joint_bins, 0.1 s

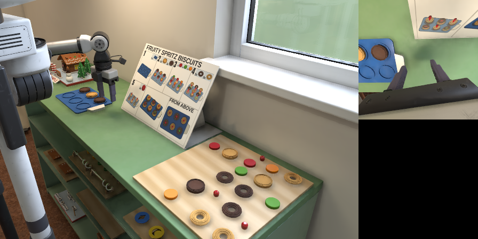R joints -86 88 84 127 90 95 137, 598 149 82, 2 1 -100, 2 -100 -1, 61. Torso joints 618. Camera -80 -787 560, 69 56 -46, 64 -77 0

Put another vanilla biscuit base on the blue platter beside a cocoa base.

136 129 128 135 126 127 120 141 128
